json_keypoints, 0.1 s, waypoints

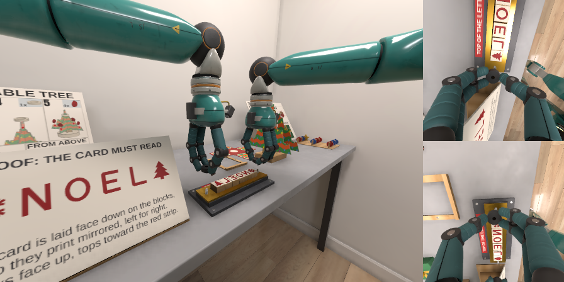R 552 -237 69, 1 0 -100, -91 -41 -1, 17, tips 0 -18 146, 12 17 146, -12 16 146. L 479 -72 88, -1 0 -100, -89 -45 1, 17, tips 0 18 145, 12 -16 146, -12 -15 146. Base. Camera 190 -20 205, 96 -21 -21, -21 -98 0
{"right": {"points": [551.5, -237.3, 189.4, 569.3, -229.5, 69.6, 535.4, -244.5, 69.3], "thumb": [0.0, -18.0, 145.5], "index": [11.5, 16.7, 146.4], "middle": [-11.5, 15.6, 146.2]}, "left": {"points": [479.9, -71.7, 208.0, 462.1, -80.1, 88.2, 495.2, -63.5, 87.9], "thumb": [0.0, 18.3, 145.1], "index": [11.5, -16.5, 146.2], "middle": [-11.5, -15.3, 146.0]}, "base": [0.0, 0.0, 0.000]}

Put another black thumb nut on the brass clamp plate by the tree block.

{"right": {"points": [551.4, -238.1, 189.6, 562.8, -233.2, 69.7, 542.0, -242.4, 69.5], "thumb": [0.0, -9.4, 142.1], "index": [11.5, 12.0, 145.0], "middle": [-11.5, 7.8, 143.4]}, "left": {"points": [472.5, -70.7, 190.7, 461.4, -75.3, 70.8, 481.5, -65.9, 70.6], "thumb": [0.0, 10.9, 142.0], "index": [11.5, -10.3, 144.6], "middle": [-11.5, -8.0, 143.4]}, "base": [0.3, 0.0, 0.000]}
